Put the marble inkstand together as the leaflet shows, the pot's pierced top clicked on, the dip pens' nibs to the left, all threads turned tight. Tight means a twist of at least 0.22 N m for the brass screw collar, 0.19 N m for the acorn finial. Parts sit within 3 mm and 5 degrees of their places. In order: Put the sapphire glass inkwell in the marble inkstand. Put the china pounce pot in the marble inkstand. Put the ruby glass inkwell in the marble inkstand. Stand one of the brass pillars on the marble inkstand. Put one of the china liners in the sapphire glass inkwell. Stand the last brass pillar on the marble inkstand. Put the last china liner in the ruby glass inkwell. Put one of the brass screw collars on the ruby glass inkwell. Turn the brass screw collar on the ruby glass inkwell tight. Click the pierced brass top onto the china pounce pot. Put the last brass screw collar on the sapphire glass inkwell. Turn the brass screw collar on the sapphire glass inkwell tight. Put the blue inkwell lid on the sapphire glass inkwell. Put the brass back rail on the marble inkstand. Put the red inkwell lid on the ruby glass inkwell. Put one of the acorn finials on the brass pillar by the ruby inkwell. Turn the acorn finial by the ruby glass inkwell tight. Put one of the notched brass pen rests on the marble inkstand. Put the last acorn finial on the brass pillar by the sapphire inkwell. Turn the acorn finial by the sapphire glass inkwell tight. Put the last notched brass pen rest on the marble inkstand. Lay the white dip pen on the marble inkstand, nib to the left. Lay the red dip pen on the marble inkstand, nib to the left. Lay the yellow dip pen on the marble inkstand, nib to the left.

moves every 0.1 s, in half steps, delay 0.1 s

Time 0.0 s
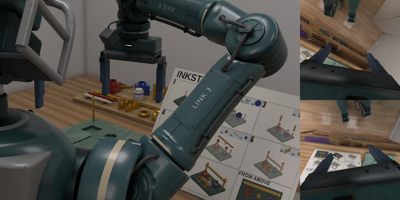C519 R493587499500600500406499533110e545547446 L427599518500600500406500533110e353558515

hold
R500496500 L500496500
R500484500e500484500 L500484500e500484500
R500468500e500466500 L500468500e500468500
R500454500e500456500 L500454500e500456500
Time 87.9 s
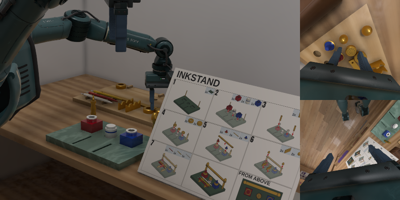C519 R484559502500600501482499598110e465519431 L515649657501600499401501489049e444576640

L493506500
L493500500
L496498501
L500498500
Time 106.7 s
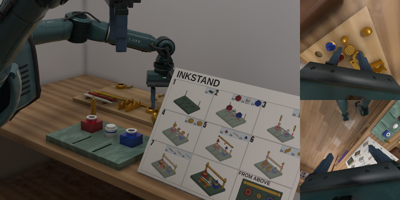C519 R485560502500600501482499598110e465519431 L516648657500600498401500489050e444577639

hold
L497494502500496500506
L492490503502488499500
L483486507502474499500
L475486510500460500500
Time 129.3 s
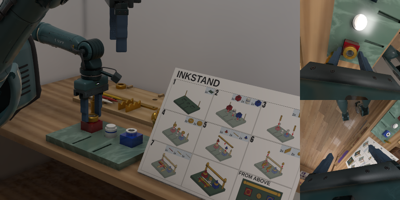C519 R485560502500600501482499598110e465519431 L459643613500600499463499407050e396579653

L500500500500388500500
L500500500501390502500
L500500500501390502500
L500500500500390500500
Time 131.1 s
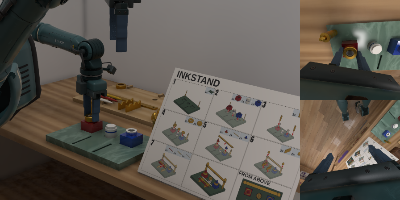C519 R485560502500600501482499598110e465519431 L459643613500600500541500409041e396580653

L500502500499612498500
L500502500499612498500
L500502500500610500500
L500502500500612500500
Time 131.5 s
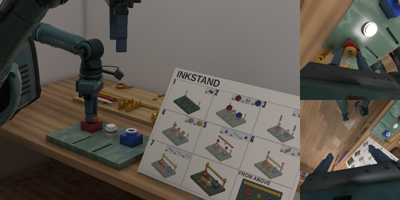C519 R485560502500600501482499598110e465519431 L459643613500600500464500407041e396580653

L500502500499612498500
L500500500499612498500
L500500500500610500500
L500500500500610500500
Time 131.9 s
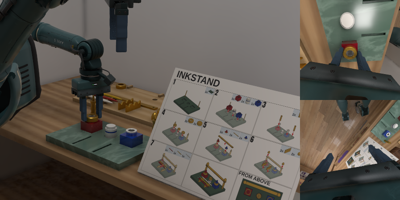C519 R485560502500600501482499598110e465519431 L459643613500600499408500461041e395579653

L500500500500608500500
L500500500500610500500
L500500500500612500500
L500500500499610498500
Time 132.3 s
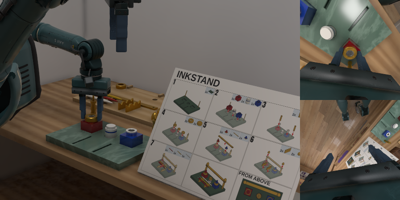C519 R485560502500600501482499598110e465519431 L459643613500600499407500537041e395580653

L500500500499610498500e499492503
L500500500500610500500
L500502500500612500500
L499502498500610500500
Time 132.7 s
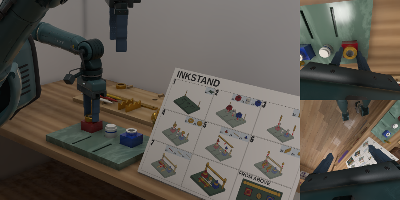C519 R485560502500600501482499598110e465519431 L459643613500600499462501592041e396579653

L499500498500608500500
L499500498500604500509
L499500498499566498500
L500500500499526498500
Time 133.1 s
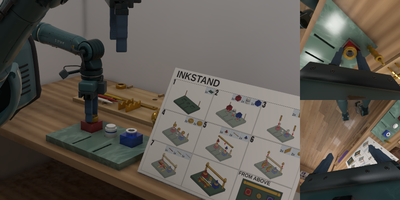C519 R485560502500600501482499598110e465519431 L459643613500600500534501594048e396579653

hold
hold
L500500500
hold
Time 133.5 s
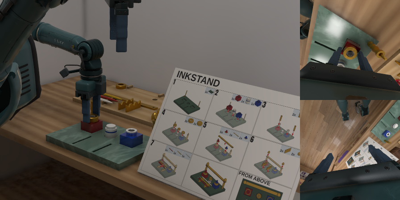C519 R485560502500600501482499598110e465519431 L459643613500600499538501592050e395579653

hold
L500500500501456502500
L500500500501412502500
L500500500500392500500
L500500500500392500500
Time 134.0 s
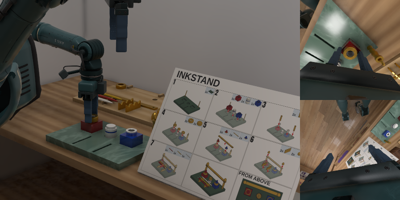C519 R485560502500600501482499598110e465519431 L459643613500600500500500600050e396579653

L500500500500388500500
L502500499500390500500
L502500499500388500500
L500500500500388500500
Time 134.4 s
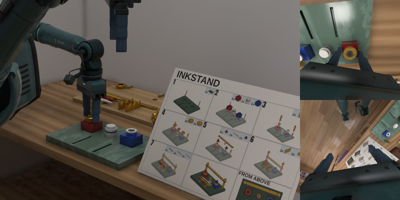C519 R485560502500600501482499598110e465519431 L459643613500600500429500570050e396580653

L500500500500388500500
L500500500500388500500
L500500500500390500500
L500500500500392500500
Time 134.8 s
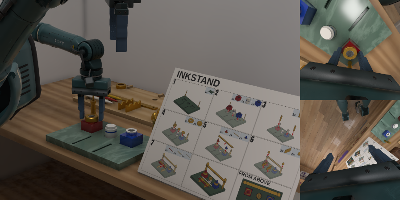C519 R485560502500600501482499598110e465519431 L459643613500600499400500498050e396580653

L500500500500390500500
L500500500500390500500
L500500500500390500500
L500500500500390500500
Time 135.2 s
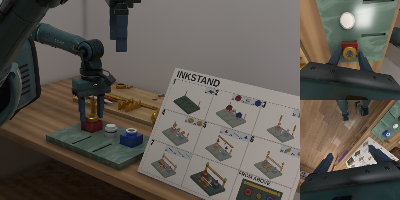C519 R485560502500600501482499598110e465519431 L459643613500600499431499428050e396580653

L500500500500388500500
L500500500500390500500
L500500500500390500500
L500500500501390502500e506498501
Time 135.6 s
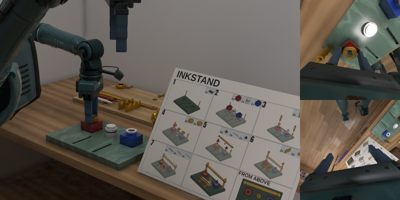C519 R485560502500600501482499598110e465519431 L459643613500600499503499400050e395580653

L500500500501390502500
L503500501502390499500
L500502500500390500500
L500500500500398500486
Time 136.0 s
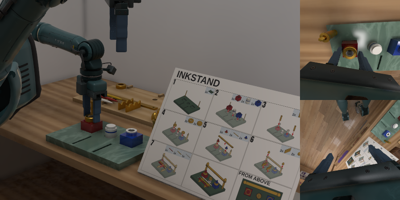C519 R485560502500600501482499598110e465518431 L459644613500600500573500432050e396579653

L500500500500434500500
L500500500500474500500
hold
hold
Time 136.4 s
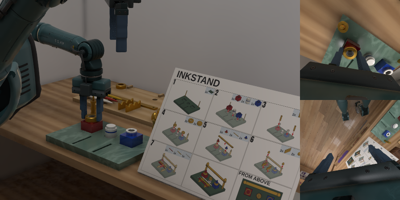C519 R485560502500600501482499598110e465518431 L459644613500600500594500466041e396579653

L500500500500500500494
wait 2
L500500500500544500500
L500500500500588500500
L500500500500608500500
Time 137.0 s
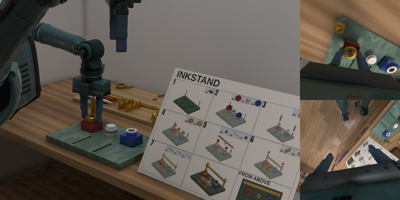C519 R485560502500600501482499598110e465518431 L459644613500600500580500439041e396580653

L502500499500608500500
L502500499500608500500
L502500499500610500500
L500500500500608500500
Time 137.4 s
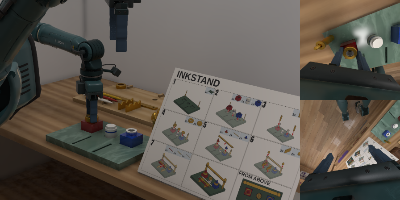C519 R485560502500600501482499598110e465518431 L459644613500600500515500401041e396580653

L500500500500610500500
L500500500498610501500
L502500499498610501500
L501500497500610500500
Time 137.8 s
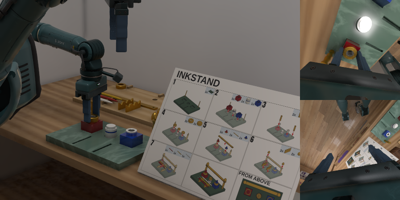C519 R485560502500600501482499598110e465518431 L459644613499600500440500420041e396580653

L501500497499608498500
L500500500498610501500
L500500500498610501500
L500500500500608500500
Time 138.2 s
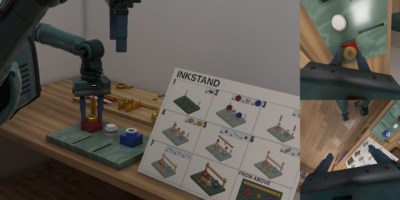C519 R485560502500600501482499598110e465518431 L459644613500600500401500485041e396580653

L502500499500608500500
L502500499500608500500
L500500500500606500500
L500500500500590500500
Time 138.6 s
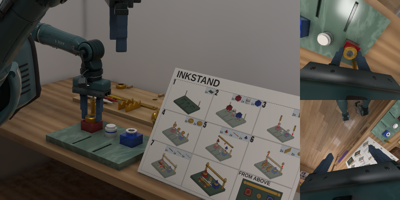C519 R485560502500600501482499598110e465518431 L459644613500600500418500557041e396580653

L502500499498576501500
L502500499498568501500
L501500497499564498500
L501500497500542500500
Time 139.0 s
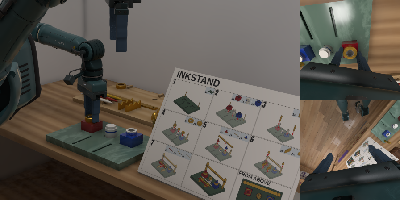C519 R485560502500600501482500598110e465518431 L459644613500600500455500589042e396580653

L502500499500516500493
L502500499
hold
hold
hold
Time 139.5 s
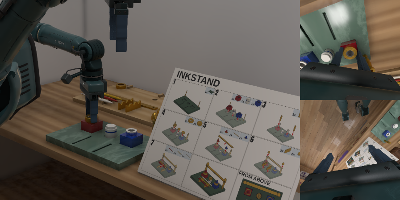C519 R485560502500600501482499598110e465518431 L459644613499600500462500592041e396580652

hold
L502500499500524500500
L502500499500548500500
L501500497497558499500
L502500499499560498500
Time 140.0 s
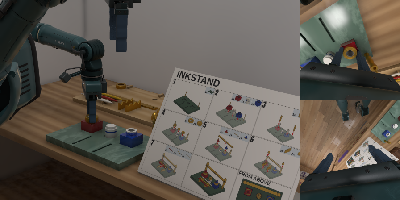C519 R485560502500600501482499598110e465518431 L459644613500600500486500599042e396580653

L499500498500562500500
L499500498500560500500
L499500498498546501504
L499500498498532501500
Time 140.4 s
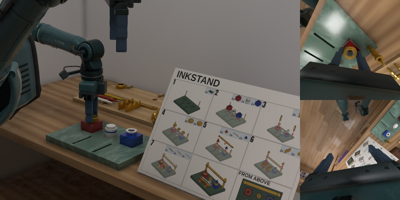C519 R485560502500600501482499598110e465518431 L459644613500600500524500597042e396580653

L499500498500524500500
L500500500500520500500
L502500499500520500500
L502500499500520500500
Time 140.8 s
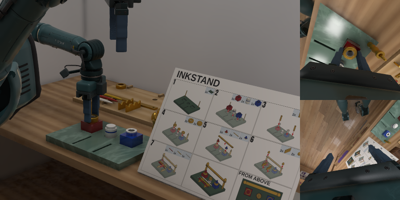C519 R485560502500600501482499598110e465518431 L459644613499600500538500592042e396580652

L499500498500514500500
hold
hold
L499500498500502500515
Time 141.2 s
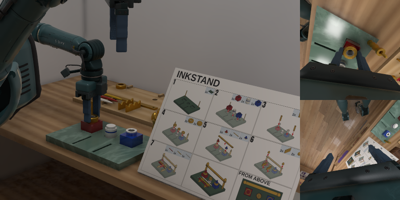C519 R485560502500600501482499598110e465518431 L459644613500600500543500590041e396580653

hold
hold
hold
hold
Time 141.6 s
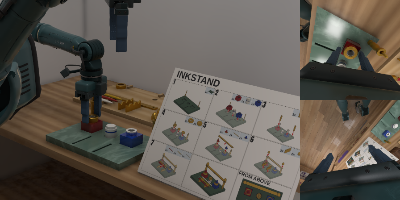C519 R485560502500600501482499598110e465518431 L459644613500600500544500590056e396580652

L501494502
L501486502
L502472503500496500500
L507462507500490500494
L521464517500476500500
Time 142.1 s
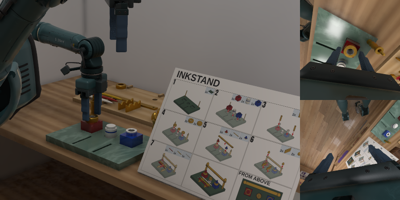C519 R485560502500600501482499598110e465518431 L460640613500600500542500591056e396579653

L535474527500462500500
L549490537500446500500
L559502544500436500500
L564508548500430500500
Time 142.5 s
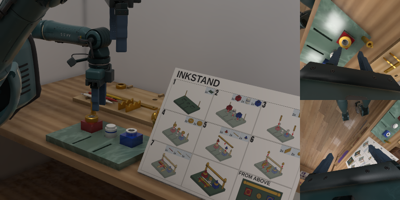C519 R485560502500600501482499598110e465518431 L467635619500600499513501599050e401583652

L564510548500430500500
L562512548500432500500
L563512549500430500500
L563510549502430499500
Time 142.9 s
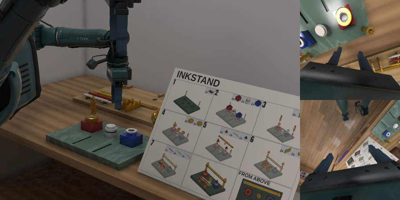C519 R485560502500600501482499598110e465518431 L481637629500600498463501593050e410590651

L564510548502430499500
L564510548502430499500
L564510548502430499500
L564510548502430499500
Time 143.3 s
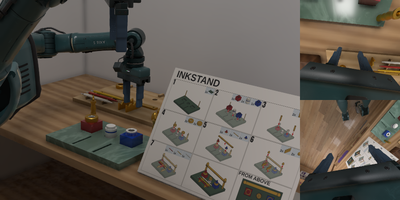C519 R485560502500600501482499598110e465518431 L494639639500600498422501563050e421595647

L563510549500430500500
L564510551502430499500
L563512549502432499500
L557514541502438499500
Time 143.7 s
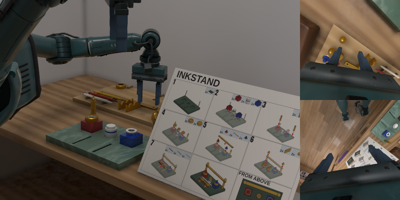C519 R485560502500600501482499598110e465518431 L507641650500600498402500518050e434597641

L548518535502448499500
L531518525502466499500
L517516515502482499500
L507510507
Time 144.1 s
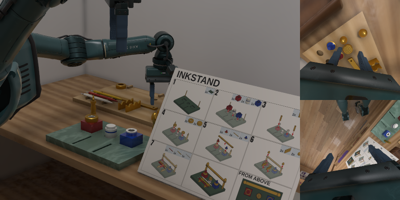C519 R485560502500600501482499598110e465518431 L515645656500600497401500485050e443596636

L502504503502498499500
hold
hold
hold
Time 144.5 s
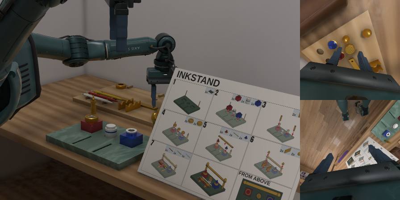C519 R485560502500600501482499598110e465518431 L516646656501600498401500483050e443596636

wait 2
L500508500
L501518502
L501528502
L501530502502498499500
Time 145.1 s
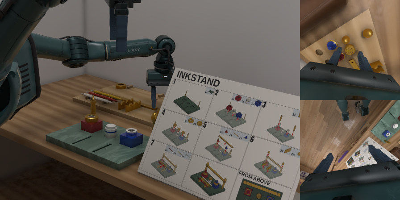C519 R485560502500600501482499598110e465518431 L516649657501600498401500483050e443597636

L500524500
L500514500
L500506500
hold
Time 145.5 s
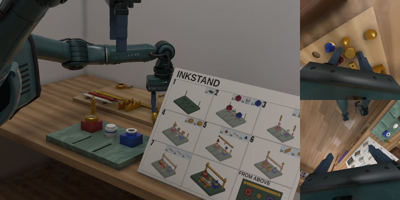C519 R485560502500600501482499598110e465518431 L516653657501600499402501482050e443599635

hold
L500500500500500500460
L500500500500500500460
L500500500500500500460
L500500500500500500461
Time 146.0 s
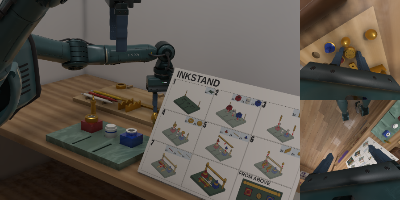C519 R485560502500600501482499598110e465518431 L516653657501600499402501482035e443599635

hold
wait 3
L500492500
L499480498498500501500
L498456497498502501500
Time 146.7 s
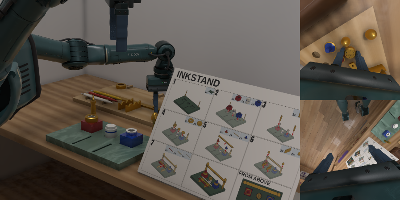C519 R485560502500600501482499598110e465518431 L516651657501600499402500482035e443598636

L495436493498504501500
L483428475501514502500
L467436455501526502500
L449460428500540500500
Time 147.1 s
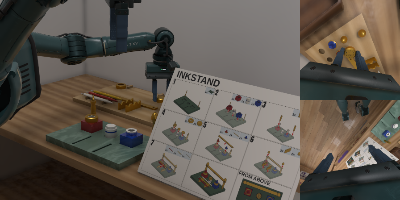C519 R485560502500600501482499598110e465518431 L512638652500600499400500492035e439595640

L434480410498550501500
L423496395498558501500
L421500392497560502500
L420502390498562504500
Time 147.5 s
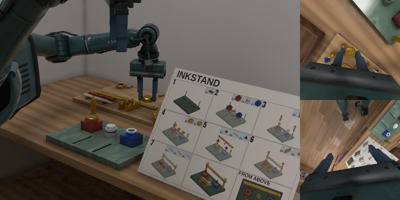C519 R485560502500600501482499598110e465518431 L498635632501600500405501530035e425596646

L421502392499562503500
L421502392498562501500
L425504396498558501500
L435514409497550502500
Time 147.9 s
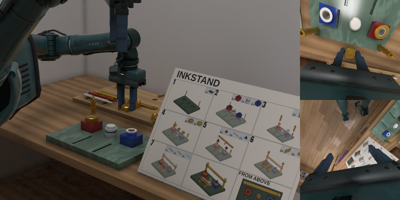C519 R485560502500600501482499598110e465518431 L482635610500600500426500567035e419595648

L451522432499538503500
L469524458498524501500
L485520479498512501500
L494514492498504501500
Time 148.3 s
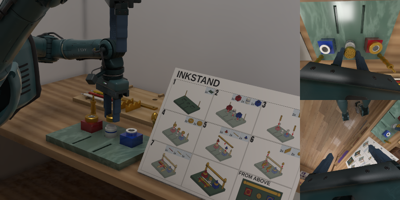C519 R485560502500600501482499598110e465518431 L475639600499600500440500580035e418597647

hold
hold
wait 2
L501500502
L501504502
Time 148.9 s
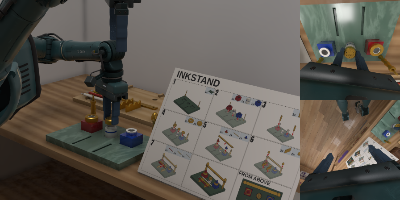C519 R485560502500600501482499598110e465518431 L475640600499600500441500581035e418598647

L501508502
L498510501501500497500
L498512501
L500512500
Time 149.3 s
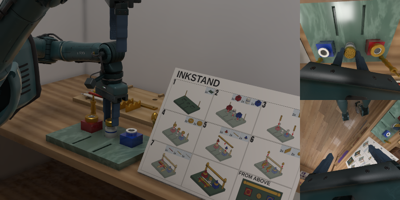C519 R485560502500600501482499598110e465518431 L475642600500600500441500581035e417598647

L500512500
L500510500
L500508500
hold
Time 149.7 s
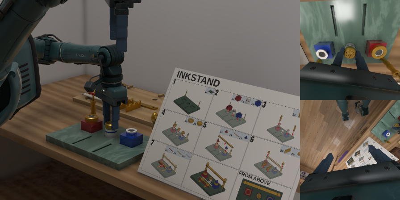C519 R485560502500600501482499598110e465518431 L475644600500600500441500581035e417598647

hold
L500504500
L500508500
L500510500
L500512500
hold
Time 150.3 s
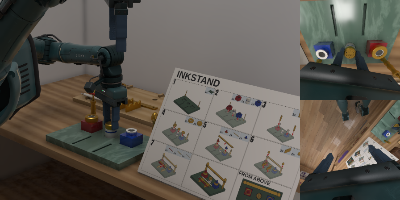C519 R485560502500600501482499598110e465518431 L475645600501600500441500581035e417599647

hold
L500506500
L500500500
hold
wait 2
